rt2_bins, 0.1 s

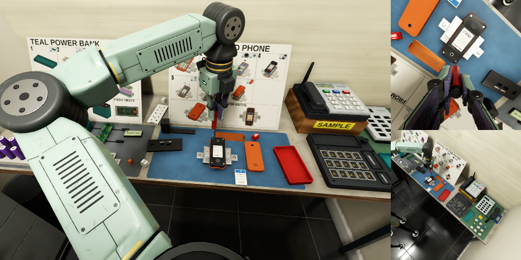R 677 -24 948, 0 -1 -100, -60 80 -1, 13. Base. Head 4 45. Camera 237 6 1319, 70 5 -71, 6 -100 0

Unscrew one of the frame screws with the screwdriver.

0 128 128 128 128 128 85 255 128 128 128 128 128
